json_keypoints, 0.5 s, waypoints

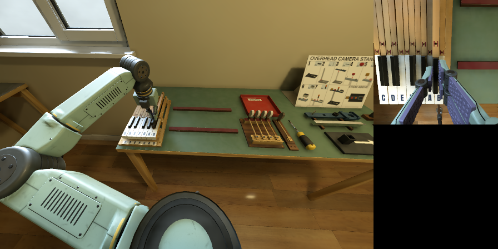R 695 151 106, 18 -2 -98, -7 -100 1, 9. Camera 236 -2 518, 69 -1 -73, -2 -100 0
{"arm": {"points": [672.8, 154.0, 224.4, 695.5, 165.7, 106.2, 693.6, 136.7, 106.6]}}

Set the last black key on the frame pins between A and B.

{"arm": {"points": [674.4, 153.7, 219.0, 696.6, 161.0, 100.8, 695.2, 140.6, 101.1]}}
